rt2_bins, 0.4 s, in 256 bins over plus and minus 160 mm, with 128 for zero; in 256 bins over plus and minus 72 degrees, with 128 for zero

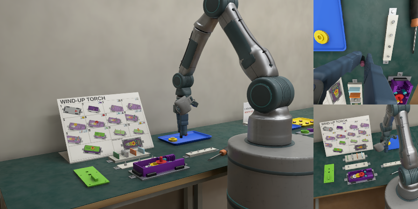R 479 -9 888, 1 0 -100, -91 42 -1, 12. Base. Camera -553 1026 1245, 76 -64 -15, -65 -76 -2

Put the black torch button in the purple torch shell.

0 89 190 129 128 128 172 228 128 128 128
